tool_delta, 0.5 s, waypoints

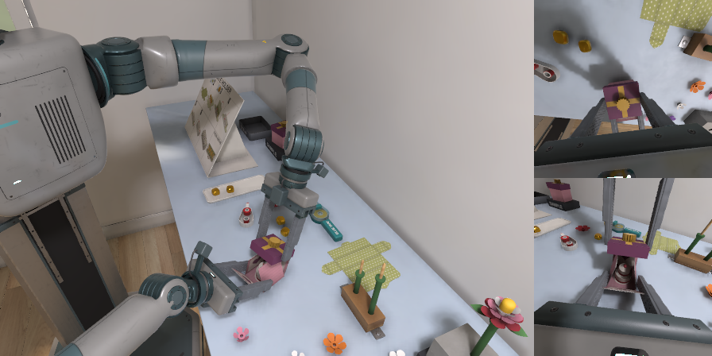R -34 662 528, 61 53 58, 68 1 -73, 67. L 9 603 568, -25 94 -24, 69 0 -73, 76. Base. Camera 688, -1 58 82, 100 1 0

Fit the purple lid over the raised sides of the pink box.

R501500500500500498498 L491500508500496500498 B500500500
